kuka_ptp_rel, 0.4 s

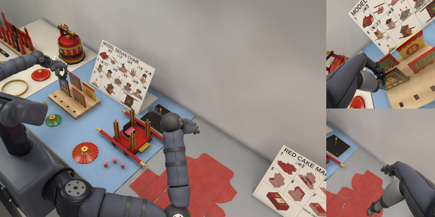R joints 74 59 -45 111 66 -95 40, 541 -299 372, 0 0 -100, 100 0 0, 96, tips 15 -12 123, 21 106 124, 4 106 125, -13 107 122, -28 104 102. L joints 68 76 -78 71 93 -43 -10, 571 568 153, 0 0 -100, -100 3 0, 0, tips 15 -38 124, 24 -53 126, 7 -54 125, -10 -40 60, -21 -39 54. Torso joints 741. Camera -124 -688 1353, 55 41 -73, 64 -77 6

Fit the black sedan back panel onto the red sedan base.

R: PTP_REL {A1 0.03, A2 -0.07, A3 -0.03, A4 -0.06, A5 -0.04, A6 -0.02, A7 -0.01}
L: PTP_REL {A1 4.15, A2 4.52, A3 4.58, A4 11.00, A5 2.14, A6 -9.28, A7 -4.18}
L: GRIP(0.0)
L: SET_ring({ring_x 0.1, ring_y -0.9, ring_z -1.7})
L: SET_little({little_x -0.3, little_y -1.1, little_z -1.3})
